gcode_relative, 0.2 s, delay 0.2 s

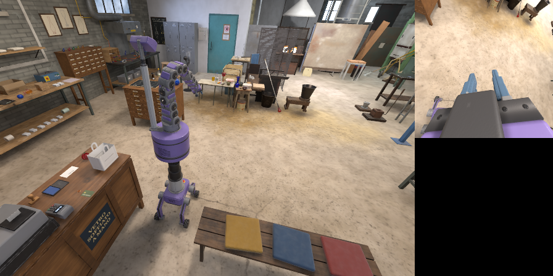R 503 -136 1376, 68 -15 -71, 29 -85 45, 38. Base. Camera -1211 -619 2071, 79 18 -58, 24 -97 3

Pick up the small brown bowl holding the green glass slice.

M100 (base) 23.4 0.0 0.0
